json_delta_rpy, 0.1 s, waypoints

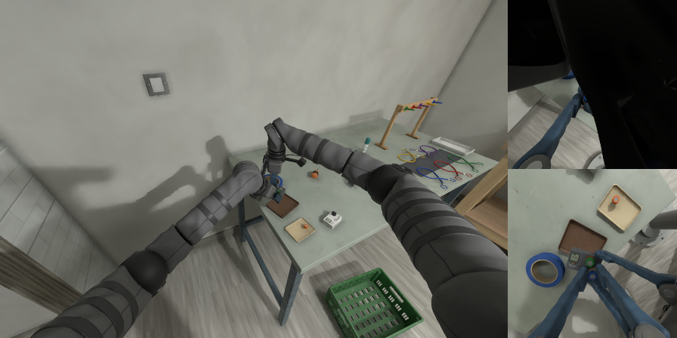R 638 -207 115, 1 0 -100, -93 37 0, 15. L 624 -202 90, 39 -47 -79, -77 -64 1, 43. Camera 105 -18 641, 78 -16 -60, -20 -98 0

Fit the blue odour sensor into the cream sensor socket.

{"right": {"position": {"x": 0.1, "y": 0.1, "z": -9.7}, "rotation": {"roll": 0.1, "pitch": 0.2, "yaw": 0.3}, "grip": 0.00}, "left": {"position": {"x": -0.4, "y": 0.2, "z": 2.6}, "rotation": {"roll": 0.0, "pitch": -0.5, "yaw": -0.3}, "grip": 0.27}}
